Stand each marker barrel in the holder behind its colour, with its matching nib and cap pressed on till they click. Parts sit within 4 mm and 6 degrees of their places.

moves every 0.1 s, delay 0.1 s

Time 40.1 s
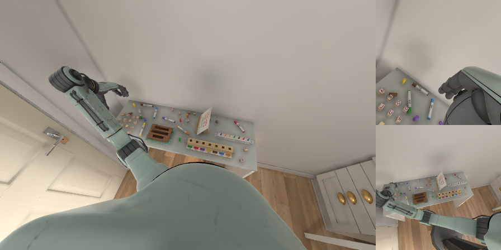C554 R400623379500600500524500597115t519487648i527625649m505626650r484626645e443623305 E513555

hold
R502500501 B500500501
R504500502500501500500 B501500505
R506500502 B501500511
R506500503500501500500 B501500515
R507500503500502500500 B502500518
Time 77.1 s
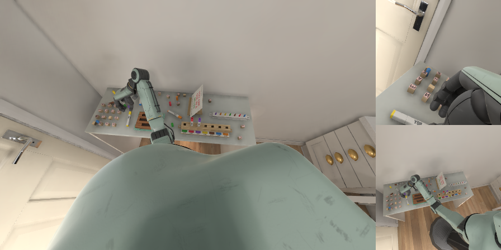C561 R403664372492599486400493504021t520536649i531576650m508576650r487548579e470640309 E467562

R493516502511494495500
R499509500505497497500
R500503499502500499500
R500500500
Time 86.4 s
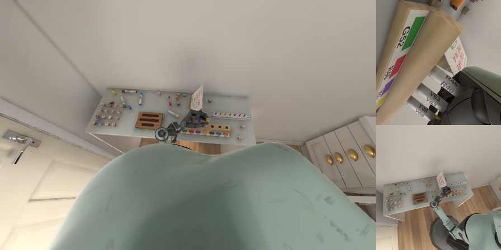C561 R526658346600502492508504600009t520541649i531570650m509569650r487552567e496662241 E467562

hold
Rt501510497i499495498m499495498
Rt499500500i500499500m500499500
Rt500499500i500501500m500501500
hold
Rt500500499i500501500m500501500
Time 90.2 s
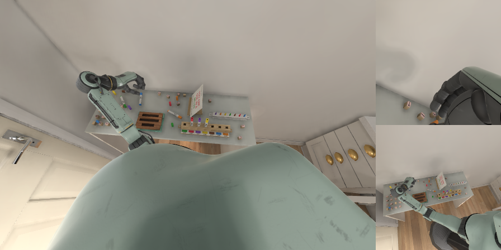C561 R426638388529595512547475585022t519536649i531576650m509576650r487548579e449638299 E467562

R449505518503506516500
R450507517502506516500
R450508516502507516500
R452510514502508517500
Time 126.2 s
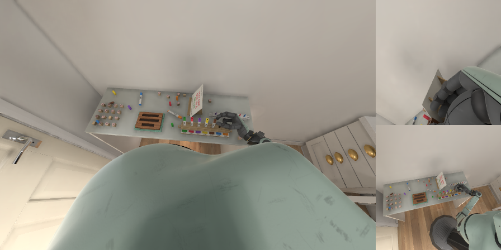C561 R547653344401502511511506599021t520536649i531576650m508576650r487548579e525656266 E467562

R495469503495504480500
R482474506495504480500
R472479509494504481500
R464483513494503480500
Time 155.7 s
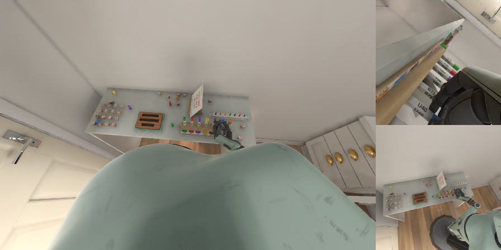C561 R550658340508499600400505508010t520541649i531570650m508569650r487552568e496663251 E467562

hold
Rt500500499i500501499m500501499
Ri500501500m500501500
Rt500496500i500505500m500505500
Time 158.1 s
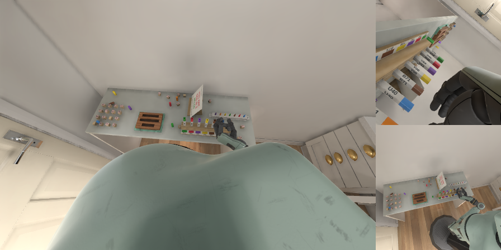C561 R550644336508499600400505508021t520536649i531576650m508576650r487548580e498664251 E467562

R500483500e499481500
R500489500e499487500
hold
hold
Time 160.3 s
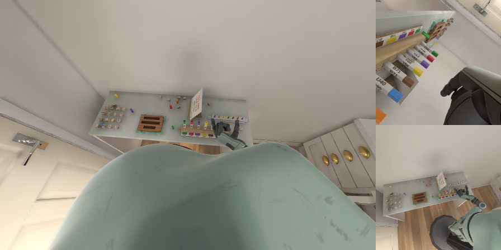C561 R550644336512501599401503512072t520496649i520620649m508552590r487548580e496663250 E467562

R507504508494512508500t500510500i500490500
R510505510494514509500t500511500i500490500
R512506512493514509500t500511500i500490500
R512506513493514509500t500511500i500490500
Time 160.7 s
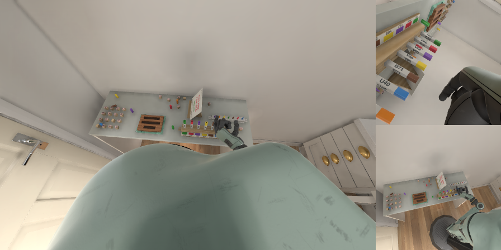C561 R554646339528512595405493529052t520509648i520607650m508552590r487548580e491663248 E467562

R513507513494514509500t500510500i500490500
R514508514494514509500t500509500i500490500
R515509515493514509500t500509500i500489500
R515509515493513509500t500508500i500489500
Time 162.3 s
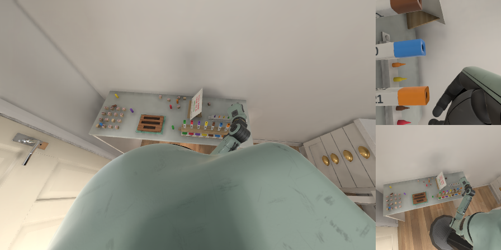C561 R582666363563569536467482593000t520543647i522569648m508553587r487548578e503662259 E467562

R510512510494513508500
R508511508495511507500
R505510505496509505500
R502510503497505503500
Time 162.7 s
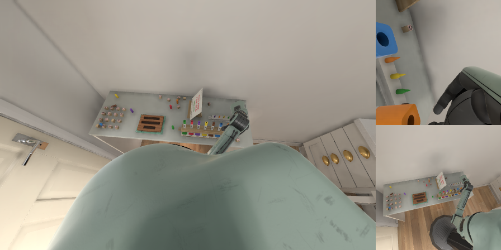C561 R587673367559579517488488598007t519537649i521575650m508553589r487548580e509660267 E467562

R500508501499502502500
R500504500500501501500
R500500499
hold
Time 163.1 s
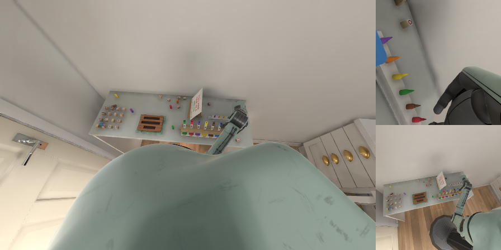C561 R587676368557582512494490599008t519537649i521575650m508553589r487548580e510660269 E467562

hold
R499503500
R499507500
R499511499
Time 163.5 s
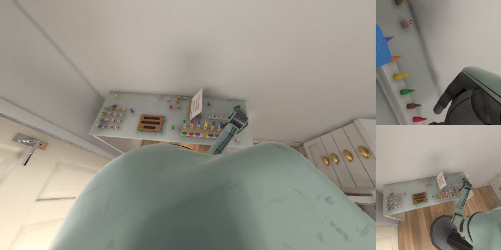C561 R587677368557582512494490599008t519537649i521575650m508553589r487548580e509660269 E467562

R500513500
R500514500
R500513500t500501500
R500511500t500505500i500497500
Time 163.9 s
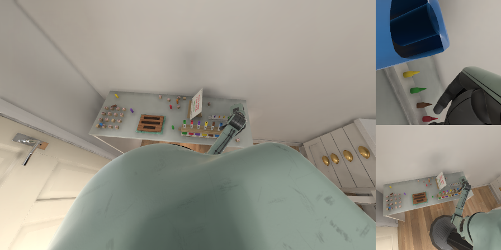C561 R587682367557582512494490599008t519537649i521575650m508553589r487548580e508660267 E467562

R500508500t500506500i500496500
Rt500505500i500496500
R500502500t500500499i500496500
R500501500t500500499i500496500
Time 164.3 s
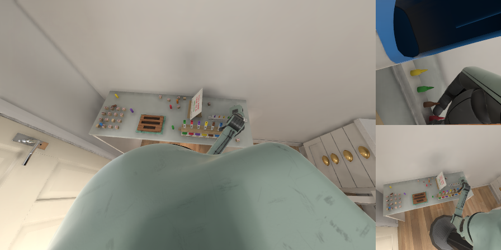C561 R587685367557581512494490599002t519541649i521571650m508553589r487548580e508660267 E467562

Rt501504499i501498499
Rt501508498i501496498m500500497r500501497
Rt501509498i501496498m500500496r500500496
Rt501509498i501494498m500500496
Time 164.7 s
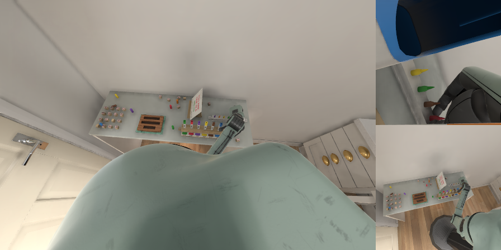C561 R587685367557581512494490599000t519542648i522570650m508553588r487549578e508660266 E467562

R500497501m500500496r500500497
R500492501t501509498i501493498m500500496r500500497
R498485500500500500500m500500496r500500497
R496480499499501500500t501506498m500500496r500501497
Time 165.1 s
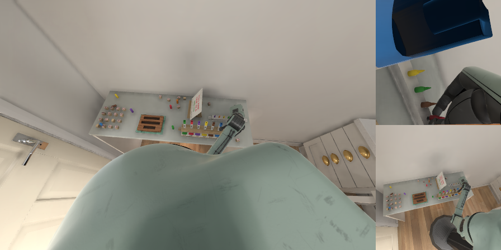C561 R587683367557582512494490599000t519544648i522569649m508553582r487549574e508660267 E467562

R487472497500503500500t501502499i500498499m500500496r500501497
R475465495500504500500m500500498r500501498
R464464492500505500500t500503499i500497499m500500501
R456466490500506500500t500504499i500496499m500500501r500501500
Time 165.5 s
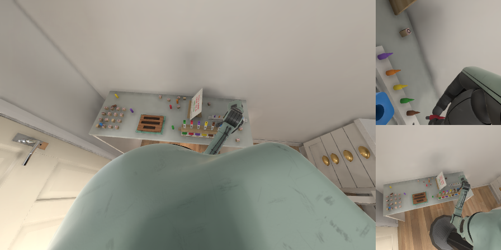C561 R579670366557581509498490599000t520544648i522569649m508553578r487550570e506660267 E467562

R452470488499506500500t500505499i501495499m500500499r500501499
R450475488499505500500t501506498i501494498m500501498r500501498
R448479488499505500500t501507498i501493498m500501498
R446482487499506500500t501508498i501492497m500501498
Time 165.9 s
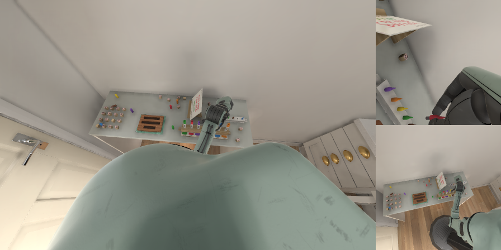C561 R558658361558581505506490599000t519544648i522569649m508554578r487551569e500662264 E467562

R447485487500506500500
R448488488500505501500r500501499
R449491488499505501500
R450494489499505500500
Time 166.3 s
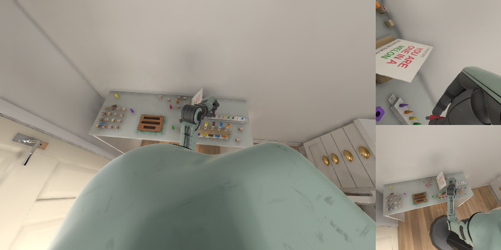C561 R535651355558581500514489598000t519544648i522568649m508554576r487552568e495662260 E467562

R451497489499506500500
R451499489499506501500
R453502489499506501500
R465510492499505500500
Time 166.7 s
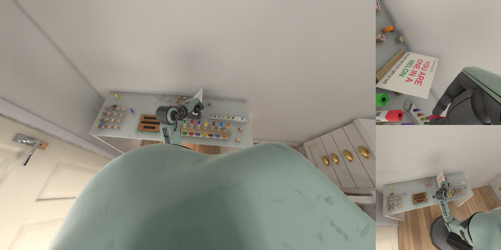C561 R514650350558581495522490597000t519544648i522568649m508554576r487552567e491662260 E467562

R479515496499504500500
R491512498499503501500
hold
Rt500506498i501494498
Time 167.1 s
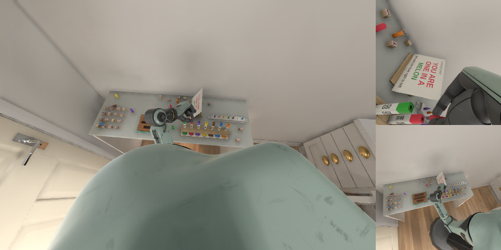C561 R506655348558581492528490596000t519544648i522568649m508554576r487552567e490662259 E467562

Rt500503499i501497499
R499500500t500502499i500498499m500499502r500499502
R499501500m500499503r500499503
R498503499499500501500m500499503r500499503
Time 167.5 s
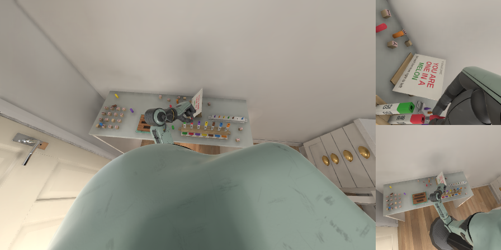C561 R505655348558581491528491596000t519544648i522569649m508554577r487551569e490662259 E467562

R500505499
R503505501
R503505501
R500504500
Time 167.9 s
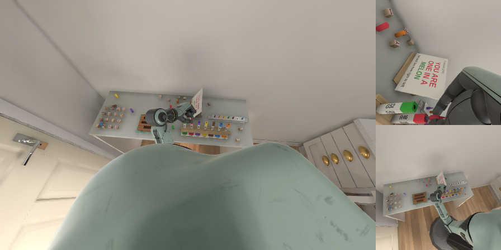C561 R506657348557582491528492596000t519544648i522569649m508553579r487551571e490662259 E467562

hold
hold
hold
R500502500t500504499i501495499m500500502r500499501
R500503500t501508498i502491498m500500501
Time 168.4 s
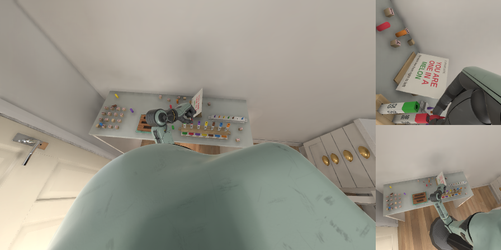C561 R506657348557582491528492596000t519544648i522569649m508553579r487551571e490662258 E467562

Rt501510498i502490497m500501498r500500498
R500502500t501510497
R500504500i501490496m500500497r500501497
R500506500t501510497m500500498
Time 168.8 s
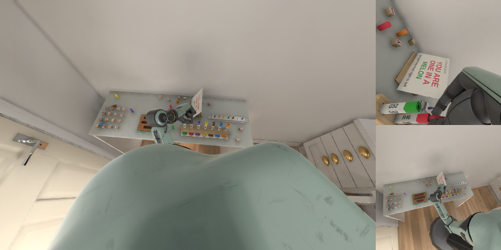C561 R506659348557582491528492596000t519545648i522568649m508554579r487550570e491663257 E467562

R500507499t502511497i501488496m500500498r499501499
R500508499t503513496i502486495
Rt504516495i503483494
Rt506517494i504480492
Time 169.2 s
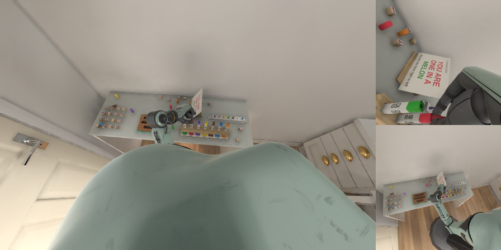C561 R506660348557582491528491596000t516546648i522569649m508554576r486551568e491663257 E467562

Rt506520493i504478491
Rt507522492i504475489
Rt505517494i503481492
R500504500t502505498i501494498
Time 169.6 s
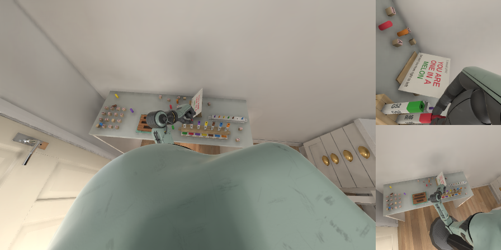C561 R506660348557582491528491596000t516547647i523568649m508554576r486551568e491663256 E467562

R500502500t500499500i499500500
R500501500t500499500i500501500
R500500500i500501500
R500496500t500499500i500501500
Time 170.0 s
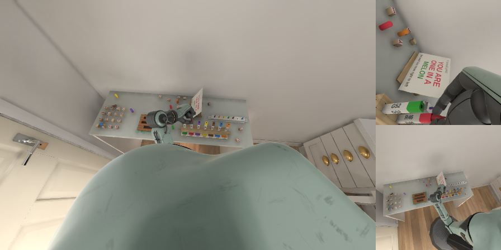C561 R506660348557582491528491596000t516545648i523570650m508554576r486551568e491663256 E467562

R499491500t500497500i499502500
R498484501t500497500i499503500
R500477502500499501500t501497500m500500501r500499501
R513471506500498502500t502497500m500499506r500498506
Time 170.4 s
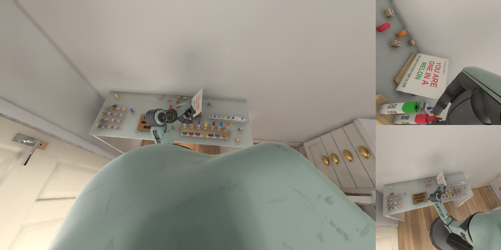C561 R505656348557582491528491596002t516542648i522572650m508554576r486551568e490662259 E467562

R528468510501497503500t502497501i499501500m500499505r501497508
R539474512501497503500t502497501m500499508r501498508
R545482514501497503500m500501505r500499505
R548490514501497502500i500501500m499501505r500500503
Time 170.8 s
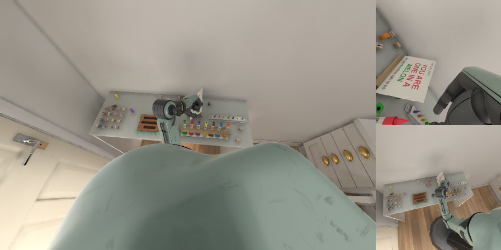C561 R516644352554584494524492597006t518538648i521574650m508552582r487548576e490661270 E467562

R548497514501497502500m499500503
R549505515501497502500m500500503r500500501
R550512516501497502500m500500502
R549520516502497502500m500500502r500500501
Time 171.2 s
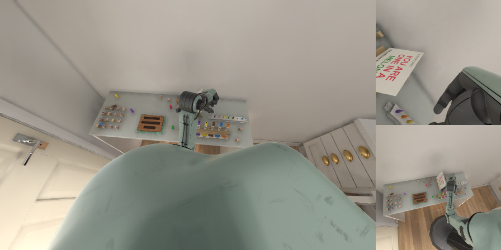C561 R537642358550586497520492598007t519538649i521575650m508553588r487548579e498659276 E467562

R547527515502497503500
R543533513
R540537512502498502500
R534542510502497502500
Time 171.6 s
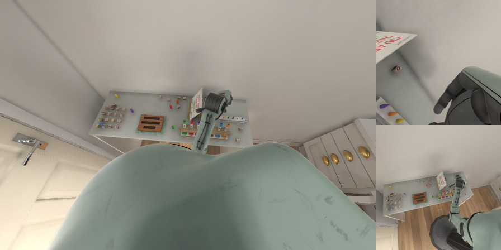C561 R557653365547588500517492598008t519538649i521576650m508553590r487548580e504659275 E467562

R529545509501497502500
R520541507501498502500
R511533504501498501500
R503522501
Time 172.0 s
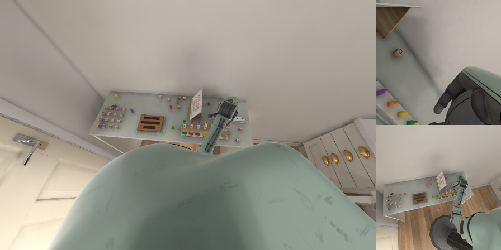C561 R571670369543590502513491599008t519538649i521576650m508553590r487548580e507659272 E467562

R499510500
R499503500501500500500
hold
hold
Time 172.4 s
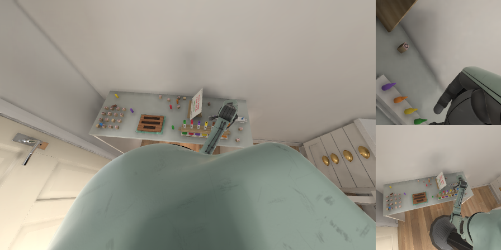C561 R572676369543590504512490599008t519538649i521576650m508553590r487548580e506660270 E467562

hold
R499503500
R499508500
R500512500
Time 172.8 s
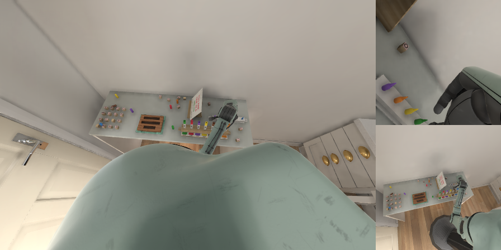C561 R572676369543590504512490599008t519538649i521576650m508553590r487548580e506660270 E467562

R500514500
R500515500
R499513499t501502500
R499509499t500505500i500497500
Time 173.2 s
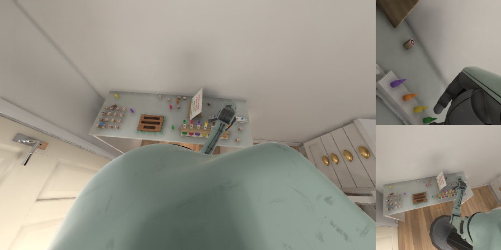C561 R572682369543590504512490599008t519538649i521576650m508553590r487548580e505660268 E467562

R500506500t500505500
R500503501t500504500i500496500
R500501500t500504500i500496500
Rt500499500i500496500
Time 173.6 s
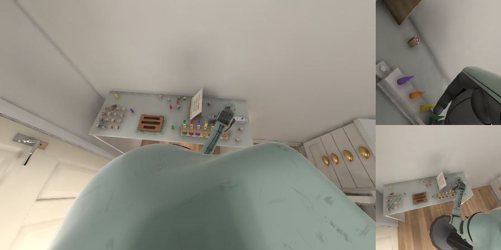C561 R572685369543590504512490599002t519542649i521572650m508553590r487548580e504661267 E467562

Ri500496501
Rt501504499i501498499m500500499r500500499
Rt501509498i501495498m500500497r500501497
R500499500t501510497i501494497m500500496r500500496
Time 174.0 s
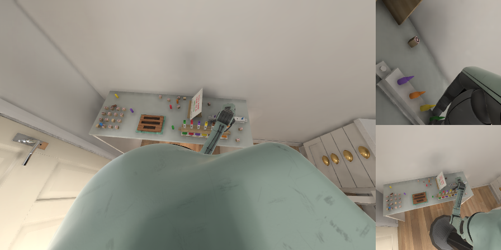C561 R571685369543590504512490599000t519542649i522569651m508553589r487548580e504661267 E467562

R500495500t501506498i500497498m500500496r500500496
R500489501t501505499i500497499m500500496r500500497
R498482502500501500500m500500496r500500497
R495476502m500500496r500501497
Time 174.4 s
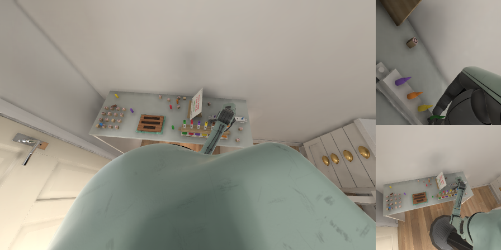C561 R571683369543590504512490599000t519544648i522570649m508553584r487549575e505661267 E467562

R486466504500502500500
R476458505i501496499r500501499
R465456505500502500500t500505499i501494499
R458459502499503500500t500506498i501494498m500500499r500501499
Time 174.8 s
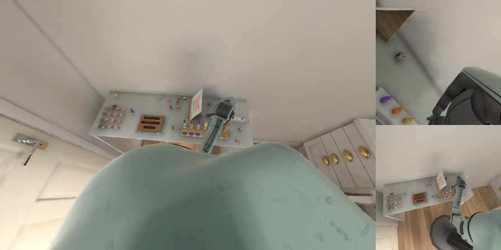C561 R565669371543590503515490598000t519545649i521570650m508553581r486550572e505660272 E467562

R453463498499503501500t500507498i501493498m500500497r500501498
R450468495500503501500t501508497i501492497r500501497
R447476491499503500500t501509497i501491497m500501497r500501497
R445481488499503500500
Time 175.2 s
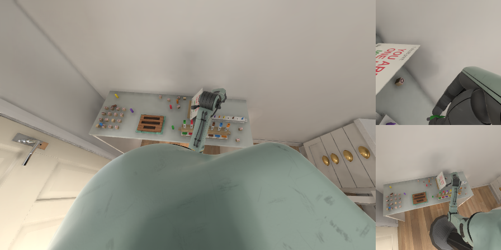C561 R546652370543590502519489598000t519545648i522569650m508553578r486551570e501659277 E467562

R444487484499503501500
R444493481499503501500m500500499
R445498478499503501500
R446503475499503500500
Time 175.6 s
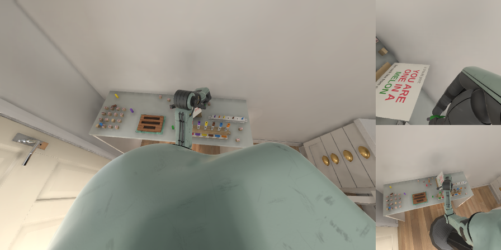C561 R522646363543590499523490597000t519545648i522569650m508554576r486552568e494659276 E467562

R449509473499503500500
R454514473499503501500
R468519479499503501500
R483520488
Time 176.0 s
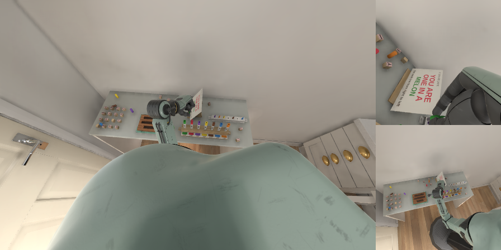C561 R500649352543590498527490596000t519545648i522569650m508554576r486552568e488661267 E467562

R494513495
Rt501507498i501492497
R499501500i501493498r500500499
Rt501503499i501497499m500500501r500500501
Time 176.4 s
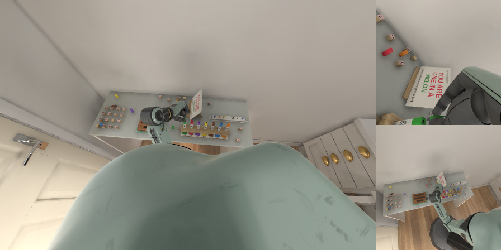C561 R495655349543590496529490595000t519545648i522569650m508554576r486552568e488662262 E467562

R499500500500501500500m500499502r500499502
R499502498m500499503r500499503
R498504497499501500500t500504499i500496499m500499503
R500505498
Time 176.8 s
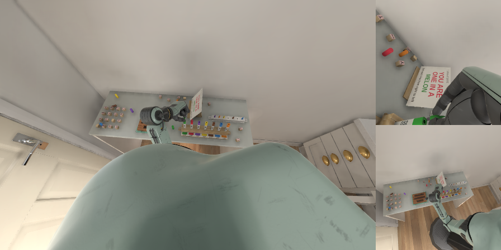C561 R495655349543590496530490595000t519544648i522570650m508553578r486551570e488662262 E467562

R502505500
R502505501
R501504500
R500502500
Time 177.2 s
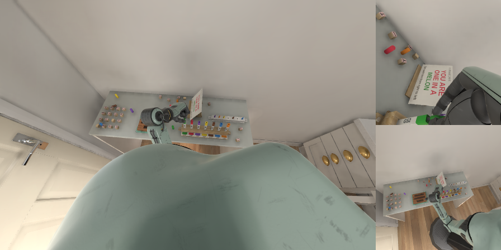C561 R495657348543590495530491595000t519544648i521570650m508553580r486551570e489662261 E467562

hold
hold
R500501500t500507498i501492497m500500501r500500501
R499503500t501511497i502488496m500501499r500500499
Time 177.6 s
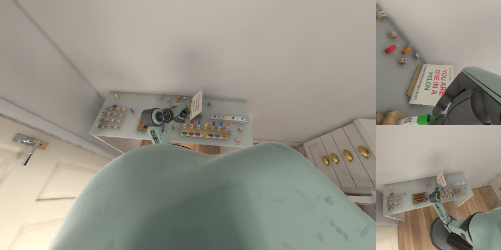C561 R495658348543590495530491595000t519545648i521570650m508553580r486551571e489662260 E467562

Rm500501498
R500502500m500501497r500501497
R500504500m500500497
R500506500m500500498
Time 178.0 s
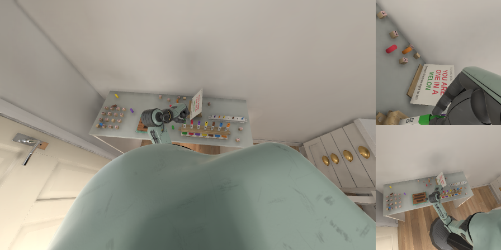C561 R495659348543590495530491595000t519545648i522569650m508554578r486551569e489662260 E467562

R500508500t502513496i502487495
R500509499t503516495i503484494
Rt504518494i503482493
R501508500t506520493i504479492
